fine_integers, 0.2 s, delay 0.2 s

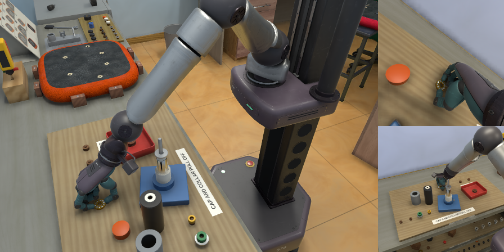R 657 225 790, -1 10 -99, 99 11 0, 14, tips 17 26 106, 18 66 108, 6 44 71, -10 40 63, -21 39 57. Camera 596 759 1478, -25 -72 -65, -94 34 0
65675,22540,79037,-20424,-22824,-1012,1422,1699,2550,10632,1759,6566,10752,624,4379,7126,-970,3990,6350,-2101,3914,5735

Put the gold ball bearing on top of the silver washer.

65609,22580,80571,-20423,-22823,-1016,0,1760,3235,10387,1911,5650,10453,626,4385,6629,-964,4006,5858,-2073,3967,5375
